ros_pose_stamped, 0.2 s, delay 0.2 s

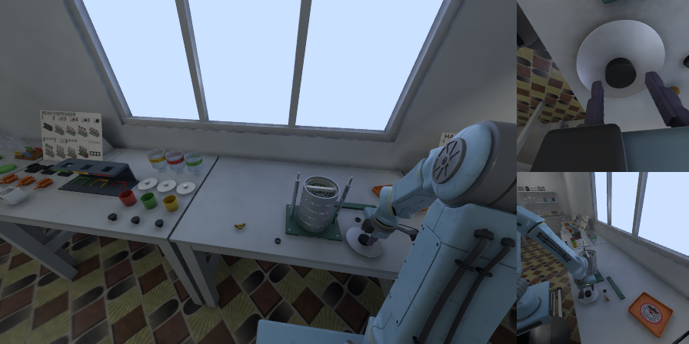R 410 -143 51, 0 1 -100, 100 -3 0, 50. Camera 26 195 601, 79 10 -60, 12 -99 0
pose: {position: {x: 0.4098, y: -0.1426, z: 0.0511}, orientation: {x: -0.717, y: -0.697, z: -0.004, w: 0.003}}
gripper: {position: 0.0500}

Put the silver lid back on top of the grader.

pose: {position: {x: 0.4135, y: -0.1436, z: 0.0295}, orientation: {x: -0.717, y: -0.697, z: -0.004, w: 0.003}}
